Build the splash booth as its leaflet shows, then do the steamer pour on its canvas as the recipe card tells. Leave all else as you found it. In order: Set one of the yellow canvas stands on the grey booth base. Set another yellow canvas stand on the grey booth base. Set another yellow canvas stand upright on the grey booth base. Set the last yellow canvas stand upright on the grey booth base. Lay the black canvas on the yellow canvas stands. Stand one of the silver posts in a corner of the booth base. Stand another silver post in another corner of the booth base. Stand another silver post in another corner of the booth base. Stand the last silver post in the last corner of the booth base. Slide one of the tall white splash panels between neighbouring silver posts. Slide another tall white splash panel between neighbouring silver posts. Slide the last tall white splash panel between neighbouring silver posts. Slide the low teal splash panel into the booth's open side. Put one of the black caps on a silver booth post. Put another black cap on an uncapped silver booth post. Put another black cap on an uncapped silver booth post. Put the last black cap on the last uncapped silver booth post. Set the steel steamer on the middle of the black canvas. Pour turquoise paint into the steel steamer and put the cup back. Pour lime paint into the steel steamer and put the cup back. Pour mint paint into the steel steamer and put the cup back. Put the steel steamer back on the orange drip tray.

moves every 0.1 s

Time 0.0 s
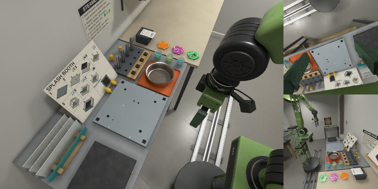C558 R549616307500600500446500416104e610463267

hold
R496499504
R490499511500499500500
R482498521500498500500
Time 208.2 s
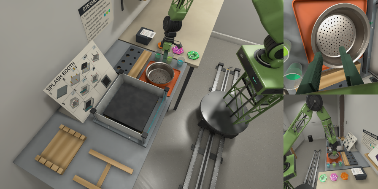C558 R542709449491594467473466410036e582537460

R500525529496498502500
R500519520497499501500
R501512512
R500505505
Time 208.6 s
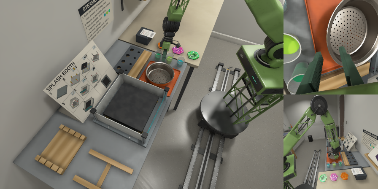C558 R542716456490593463475462411036e577545471

hold
hold
hold
R500505498
R499512495
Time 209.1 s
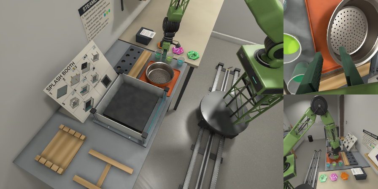C558 R542717456490593464475462411036e576546472

R498519492
R498522491
R498520492
R498517493
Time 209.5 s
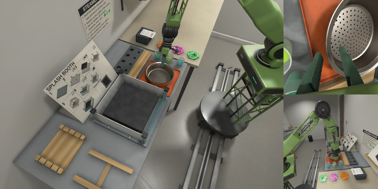C558 R541725453490593464475462411036e570553470

R498513494500500501500
R499511496
R500506498
R500502499
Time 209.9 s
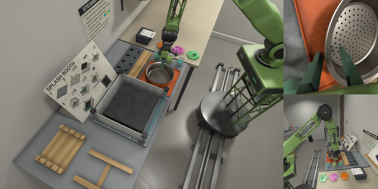C558 R541730451490593464475462411036e567557469

hold
R500500500500500500464
hold
hold
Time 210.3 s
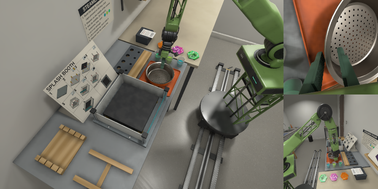C558 R541730451490593464475462411029e567557469

hold
hold
hold
hold
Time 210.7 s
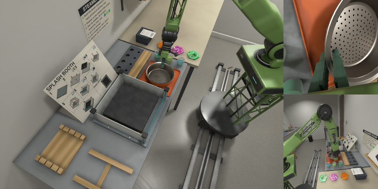C558 R541730451490593464475462411011e567557469

hold
R499491500
R499481500
R499471498
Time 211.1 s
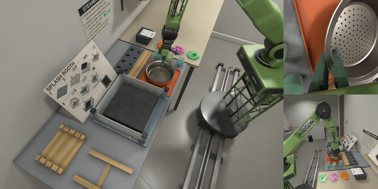C558 R540726451490593464475463411011e569554468

R498466496499500500500
R495457493
R494449491
R492446488
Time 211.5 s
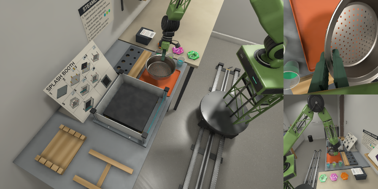C558 R539708448490593464475462411011e580540463

R489449484
R483455476
R478463468
R474474461
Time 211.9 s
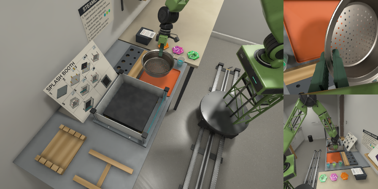C558 R530688437490593464475463411011e591528453

R470484457
R468493455
R468498455
R469502454
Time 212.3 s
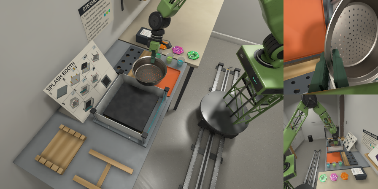C558 R517685418490593464475463411011e588530441

R469506455
R469513456
R470517457
R472523459
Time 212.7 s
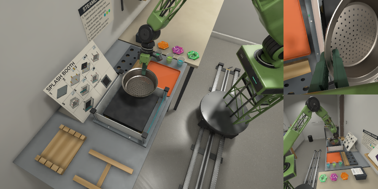C558 R505690401490593464475463411011e580538428

R474528462
R477530466
R480529472
R488527483
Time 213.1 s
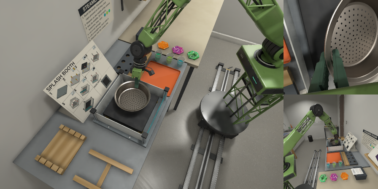C558 R494704385490593464475463411011e570550418

R494525494
R499519499
R500512500
R500505500
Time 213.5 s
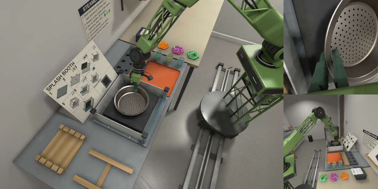C558 R494711385490593464475462411011e565557417

R500501501
hold
hold
R500500500500500500523
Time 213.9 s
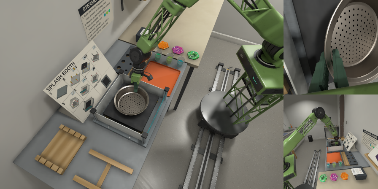C558 R494711385490593463475462411011e565557417

hold
hold
hold
hold
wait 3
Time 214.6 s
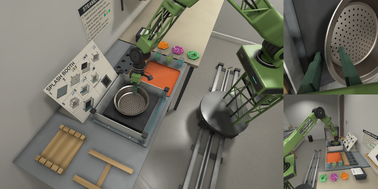C558 R494711385490593463475462411034e565557417

R501492503
R502482507
R504470510
R507466514500500499500
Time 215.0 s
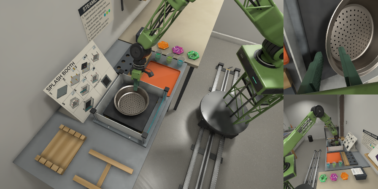C558 R495704387490592463475462411034e568552419

R521474526501500495500
R537488538502500491510
R546497544503501488500
R548500546503501487500
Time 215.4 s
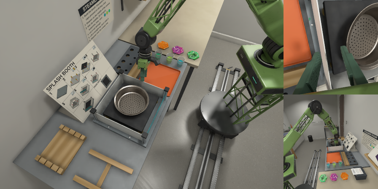C558 R505697399497594465472466410043e575543428

R548500546503500487500
R549501547503500487510
R549501547503501487500
R549502547503501487500
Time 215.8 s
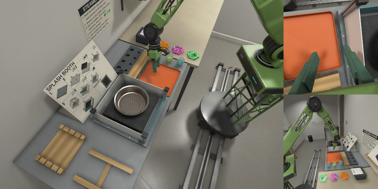C558 R526697418514594469465475410054e579539439

R548506546503500487500
R548509545503500487509
R548513545503501487500
R547517545503501487511
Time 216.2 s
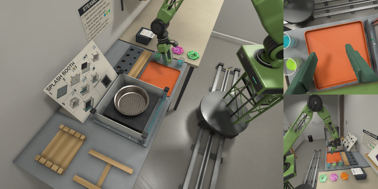C558 R549700440532591472460486410063e579539452

R546521544503500488500
R543524542503500488500
R539525537502500489500
R533524532502500491500
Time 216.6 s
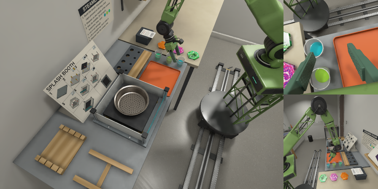C558 R566708456545586474458495410072e575546465

R525518524502500494500
R516512515502500496500
R508507507501500497500
hold
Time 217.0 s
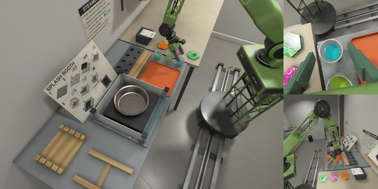C558 R576715464552582475457500410072e572552472

hold
hold
R502509499
R505519498
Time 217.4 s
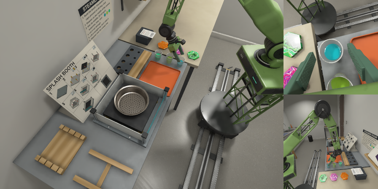C558 R576717464552582475457500410072e571553472

R507526497
R508526497
R506522497
R504518498
